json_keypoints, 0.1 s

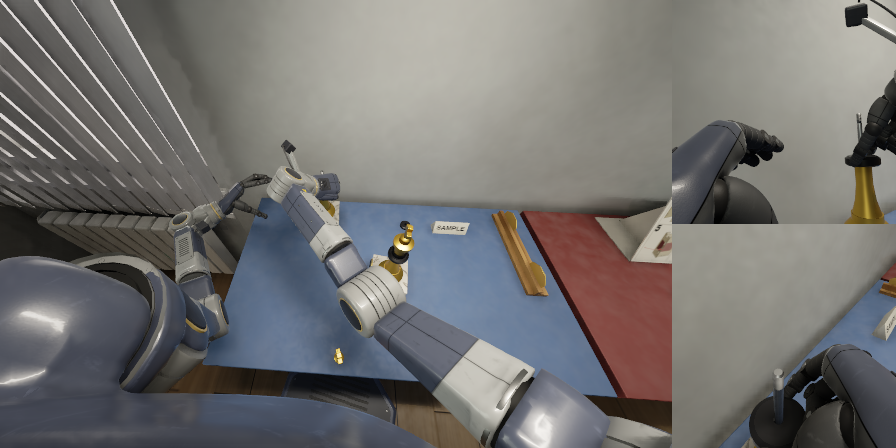R 601 204 958, 48 31 -82, 54 -84 0, 31, tips 16 16 124, 15 79 125, 6 45 63, -11 43 56, -22 42 51. L 521 370 943, 47 -76 -45, -70 -1 -71, 96, tips 15 12 123, 21 -106 124, 4 -106 125, -13 -107 122, -28 -104 102. Base. Head 16 53. Camera 105 23 1474, 57 16 -81, 27 -96 0
{"right": {"points": [542.9, 167.0, 1055.9, 587.1, 225.6, 957.6, 614.7, 182.6, 957.6], "thumb": [16.4, 15.8, 124.1], "index": [14.6, 78.6, 125.3], "middle": [6.4, 45.2, 62.9], "ring": [-10.5, 43.1, 55.7], "little": [-22.1, 41.6, 51.2]}, "left": {"points": [465.0, 461.6, 996.5, 480.4, 369.7, 901.3, 561.7, 370.7, 984.0], "thumb": [15.0, 12.0, 123.1], "index": [21.1, -105.7, 124.2], "middle": [4.0, -106.2, 125.3], "ring": [-12.5, -106.9, 121.5], "little": [-28.2, -104.4, 102.2]}, "base": [0.0, 0.0, 0.000], "head": [0.271, 0.934]}

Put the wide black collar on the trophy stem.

{"right": {"points": [542.8, 166.8, 1053.9, 587.2, 224.8, 955.5, 614.1, 183.0, 955.6], "thumb": [16.4, 14.8, 124.1], "index": [14.6, 79.6, 125.3], "middle": [6.4, 44.5, 62.7], "ring": [-10.7, 43.4, 55.4], "little": [-21.4, 40.8, 51.5]}, "left": {"points": [464.9, 461.6, 996.4, 480.4, 369.6, 901.2, 561.6, 370.7, 984.0]}, "base": [0.1, -0.1, 0.000]}
